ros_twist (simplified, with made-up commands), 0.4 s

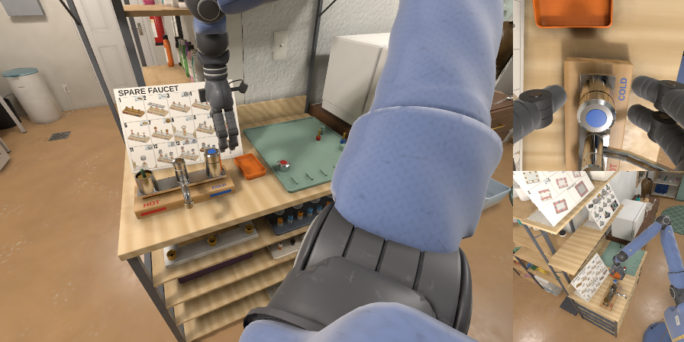R 525 -527 179, 0 -1 -100, -83 56 0, 60, tips 0 -42 176, 15 41 178, -15 40 178. Base. Head -56 37. Camera 102 -79 522, 44 -66 -61, -83 -56 0

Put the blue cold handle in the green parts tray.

twist: {linear: {x: 0.048, y: 0.072, z: -0.013}, angular: {x: 0.00, y: 0.00, z: 0.00}}
gripper: {position: 0.061}
thumb: {thumb_x: 0.000, thumb_y: 0.000, thumb_z: 0.000}
index: {index_x: 0.000, index_y: 0.000, index_z: 0.000}
middle: {middle_x: 0.000, middle_y: 0.000, middle_z: 0.000}
cmd_vel: {linear: {x: 0.000, y: 0.000}, angular: {z: 0.000}}
head: {pan: 0.00, tilt: 0.00}
